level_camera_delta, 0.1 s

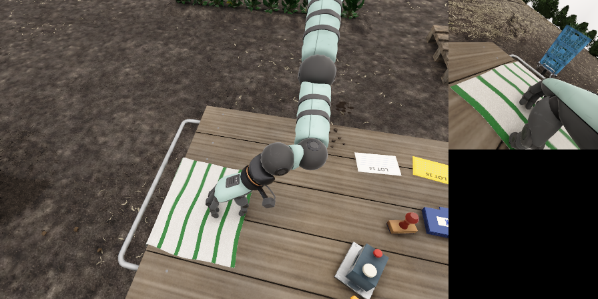R -8 711 344, -1 99 -10, -100 0 4, 55, tips 15 11 124, 24 81 126, 5 81 125, -14 82 122, -36 83 110. Camera 1606, -2 78 62, 100 3 0

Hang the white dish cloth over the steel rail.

R498505501500500499491t500505500i500495500m500496501r500496500l501497500
